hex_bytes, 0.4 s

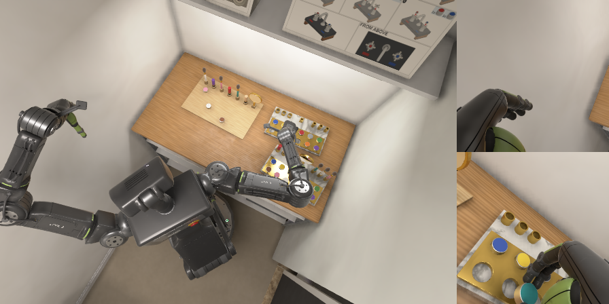R 293 1230 526, 0 100 0, 48 0 88, 23, tips 15 27 124, 24 65 125, 7 66 126, -10 42 56, -22 42 51. L -522 768 376, 0 100 0, 47 0 -88, 96, tips 15 12 123, 21 -106 124, 4 -106 125, -13 -107 122, -28 -104 102. Base. Camera 1304, 0 95 32, 100 0 0

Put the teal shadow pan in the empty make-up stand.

4318B089B8067F9988E9B800800800800800800800800800800800800800800800800800800800800800000800800800800800800800800800800800800800800800800800800
